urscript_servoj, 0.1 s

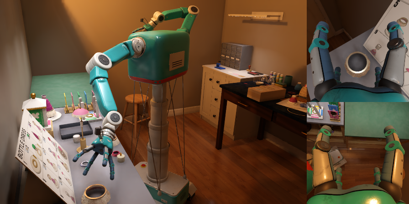R joints -2 124 37 143 -62 40 -34, 309 -188 464, 49 48 -73, 35 -87 -34, 126, tips 0 -73 123, 72 0 123, 0 72 123, -72 0 123. L joints -19 86 -115 64 -15 -37 12, -293 879 126, -31 81 -50, 53 59 61, 126, tips 0 77 121, 77 0 121, 0 -77 121, -77 0 121. Torso joints 543. Base. Camera -896 1397 664, 53 -78 -34, -83 -56 1
servoj([-0.0385, 2.1627, 0.6529, 2.5032, -1.0755, 0.6966, -0.5976]) # right
rq_move(0) # right
set_thumb([0.000, -0.073, 0.123]) # right
set_index([0.072, 0.000, 0.123]) # right
set_middle([0.000, 0.072, 0.123]) # right
set_ring([-0.072, 0.000, 0.123]) # right
servoj([-0.3250, 1.4934, -2.0082, 1.1253, -0.2590, -0.6378, 0.2106]) # left
rq_move(0) # left
set_thumb([0.000, 0.077, 0.121]) # left
set_index([0.077, 0.000, 0.121]) # left
set_middle([0.000, -0.077, 0.121]) # left
set_ring([-0.077, 0.000, 0.121]) # left
set_torso([0.543])
set_base([0.000, 0.000, 0.0000])

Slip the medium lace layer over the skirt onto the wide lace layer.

servoj([-0.3540, 1.4101, -1.9940, 0.9732, -0.2579, -0.5683, 0.2409]) # left
set_base([0.000, 0.000, 0.0001])
